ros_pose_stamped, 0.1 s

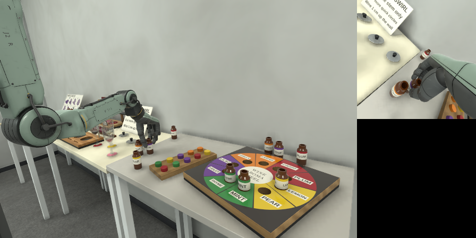R 557 -71 59, 0 0 -100, 98 -22 0, 27, tips 19 30 149, 31 75 150, 8 78 150, -13 48 79. Base. Camera -243 -503 384, 92 31 -24, 30 -95 -8
pose: {position: {x: 0.5568, y: -0.0705, z: 0.0590}, orientation: {x: 0.781, y: 0.624, z: 0.000, w: 0.001}}
gripper: {position: 0.0271}
thumb: {thumb_x: 0.0188, thumb_y: 0.0304, thumb_z: 0.1491}
index: {index_x: 0.0313, index_y: 0.0751, index_z: 0.1502}
middle: {middle_x: 0.0082, middle_y: 0.0781, middle_z: 0.1495}
ring: {ring_x: -0.0135, ring_y: 0.0482, ring_z: 0.0794}
base: {forward: 0.0000, left: 0.0000, turn_left: 0.000}

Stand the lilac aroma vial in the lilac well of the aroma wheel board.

pose: {position: {x: 0.5569, y: -0.0706, z: 0.0590}, orientation: {x: 0.781, y: 0.624, z: 0.000, w: 0.001}}
gripper: {position: 0.0111}
thumb: {thumb_x: 0.0208, thumb_y: 0.0444, thumb_z: 0.1461}
index: {index_x: 0.0303, index_y: 0.0721, index_z: 0.1492}
middle: {middle_x: 0.0082, middle_y: 0.0731, middle_z: 0.1485}
ring: {ring_x: -0.0135, ring_y: 0.0482, ring_z: 0.0754}
